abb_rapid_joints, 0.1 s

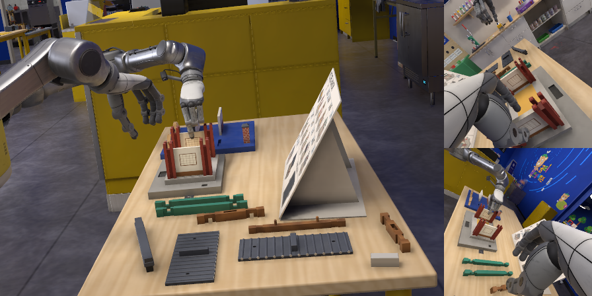R joints 43 89 -12 119 116 -61 -9, 556 -309 239, 16 23 -96, 55 79 28, 40, tips 14 23 134, 25 79 135, 6 79 136, -11 80 131. L joints 76 61 -58 98 119 -67 -41, 640 153 96, 0 -7 -100, 1 100 -7, 19, tips 15 -26 134, 16 -75 135, 7 -47 77, -11 -44 70. Torso joints 524. Base. Camera 724 -1599 536, 0 96 -27, 99 -3 -11
T_ROB_R: MoveAbsJ [43.3,88.6,-12.1,119.2,115.9,-60.5,-9.2], vmax, fine, tool0;
T_ROB_R: g_MoveTo 39.8;
T_ROB_R: Set_thumb [14.0,22.7,134.0];
T_ROB_R: Set_index [24.7,78.9,135.1];
T_ROB_R: Set_middle [6.5,78.6,135.5];
T_ROB_R: Set_ring [-11.3,79.6,131.4];
T_ROB_L: MoveAbsJ [75.6,60.7,-58.1,98.0,118.6,-66.9,-41.1], vmax, fine, tool0;
T_ROB_L: g_MoveTo 19.0;
T_ROB_L: Set_thumb [14.6,-26.0,133.8];
T_ROB_L: Set_index [16.2,-75.4,135.4];
T_ROB_L: Set_middle [7.1,-47.1,77.0];
T_ROB_L: Set_ring [-11.1,-43.7,69.6];
Set_torso [524.4];
Set_base [0.0,0.0,0.0];

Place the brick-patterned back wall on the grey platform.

T_ROB_R: MoveAbsJ [43.3,88.6,-12.1,119.2,115.9,-60.5,-9.1], vmax, fine, tool0;
T_ROB_R: g_MoveTo 39.6;
T_ROB_R: Set_thumb [14.1,23.1,134.6];
T_ROB_R: Set_index [24.8,79.1,135.1];
T_ROB_R: Set_middle [6.5,79.1,135.6];
T_ROB_R: Set_ring [-11.3,79.8,131.4];
T_ROB_L: MoveAbsJ [78.4,63.2,-58.3,97.4,120.3,-67.6,-38.7], vmax, fine, tool0;
T_ROB_L: g_MoveTo 19.6;
T_ROB_L: Set_thumb [14.4,-25.4,134.2];
T_ROB_L: Set_index [16.0,-75.1,135.5];
T_ROB_L: Set_middle [7.1,-46.8,78.6];
T_ROB_L: Set_ring [-11.1,-43.5,70.7];
Set_base [-0.2,-0.1,0.0];
